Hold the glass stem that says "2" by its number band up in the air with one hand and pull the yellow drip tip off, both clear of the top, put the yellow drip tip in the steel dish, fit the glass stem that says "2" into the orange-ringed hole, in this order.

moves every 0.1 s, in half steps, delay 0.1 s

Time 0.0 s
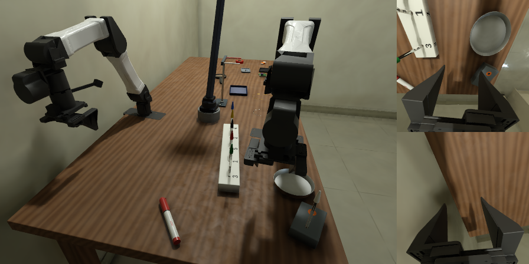C530 R407594417501600503594500465075 L546595366501600503594500465075

hold
R516500504499502497500
R541500511499508491494
R572500519499514485500
R600500524497518480493
R615500523499520476500
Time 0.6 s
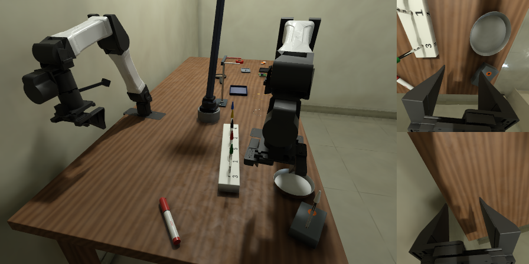C530 R420594420511599501590491458062 L546595366501600503594500465075

R618500522501520475493
R618502518506522474500
R620502517508522473493
R621502515511522472500
R622502513515520473493
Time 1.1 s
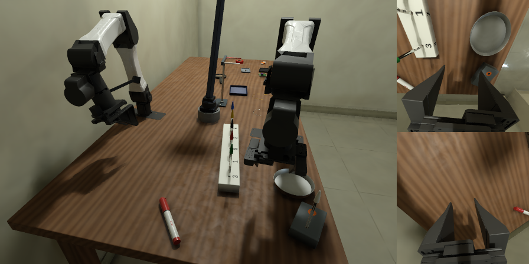C530 R450595424534594502576474441048 L546595366501600503594500465075

R621500508518520475500
R623498505520520476493
R624502501525518475500
R624506501528516477494
R620508501531512482500
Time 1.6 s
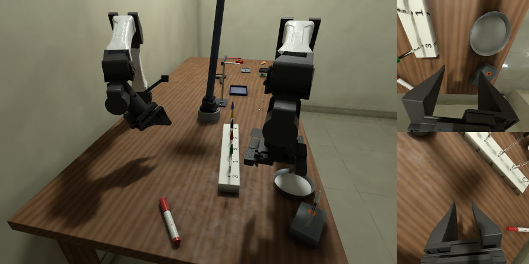C530 R480595424554584511559472425028 L546595366501600503594500465075

R620506501532510484500
R619506503534510485500
R617510507533508487500
R610514508532506489500
R603516510531504493500
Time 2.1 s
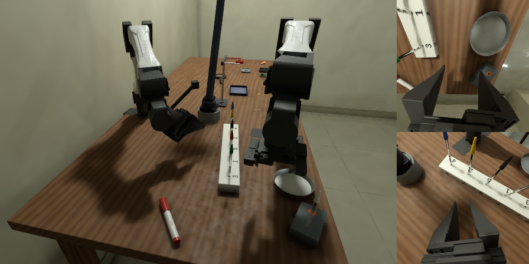C530 R509597425565571528550487415028 L546595366501600503594500465075

R584516511526502495500
R562514511520500497500
R541510510513500499500
R526506504
R516504502504500500500
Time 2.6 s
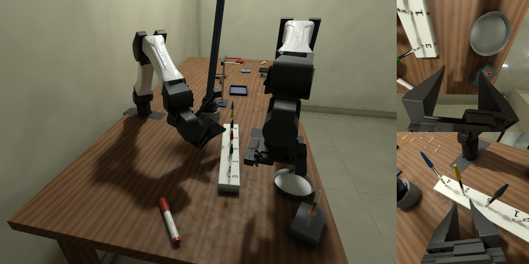C530 R523600427567565537549499413028 L546595366501600503594500465075

R508502501
hold
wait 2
R509506505
R518512509
R526522516
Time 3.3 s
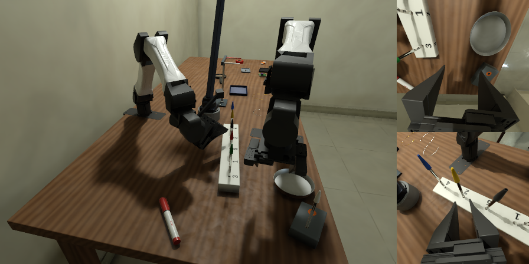C530 R525601427567565537549499413028 L546595366501600503594500465075

R531526520504500500497
R527526519
R522522515
R515516512
R509512510
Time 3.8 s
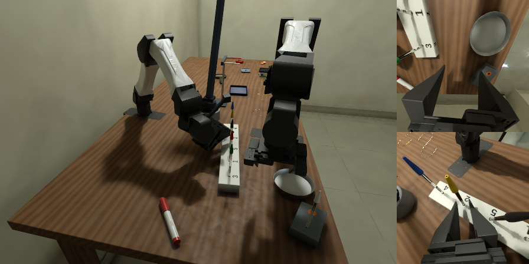C530 R531606431567564538549500413025 L546595366501600503594500465075

R506508507
hold
hold
R499504502502500501475
hold
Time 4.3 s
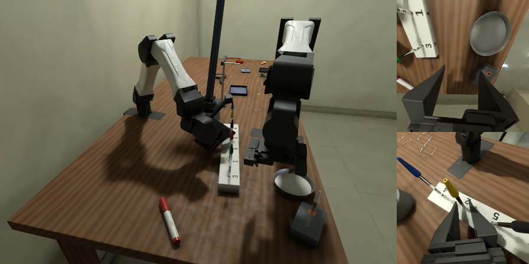C530 R532606431567564538549500413025 L546595366501600503594500465075

R502506505
hold
hold
hold
R501496503 L493486519494502493500
R501484503 L488472536490504487500
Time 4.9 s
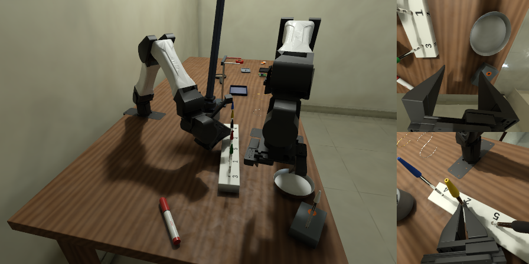C530 R532606432567564538549501413005 L546595367503600502594498465075

R500466500 L490474532
R500448500
R499430502
R494422498501502498500 L501496509497500497496
R484422487506506496500 L494476536488502487500
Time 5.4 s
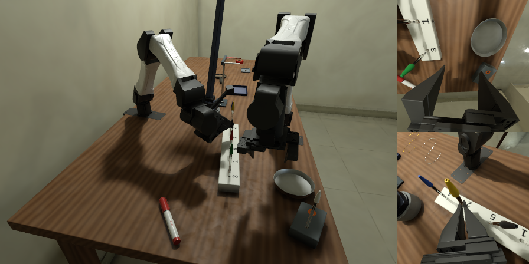C530 R531594431567564538549502413005 L544592371507600498593493464071

R467424470511512494500 L487454566478506481500
R450430453517520489500 L482444579469508480500
R440436445520524488500 L486448574465508480496
R434446442520524486500 L492458565464506482500
R432456444519524484500 L491464561463506486500
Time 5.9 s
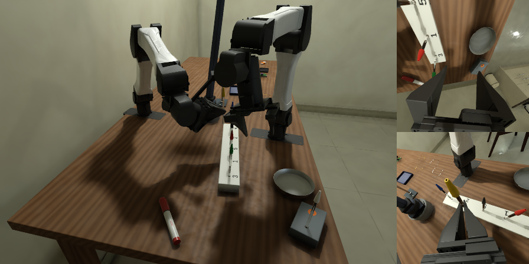C530 R519580420577553535534512407005 L541580387521594472588469463067

R436470449517524483500 L488466553462506492500
R444484457514522486500 L485466545460508497497
R456494470511516489500 L480468540459508501500
R467498479507512492500 L479468537460508504500
R478498485505508493500 L474470533463508507500
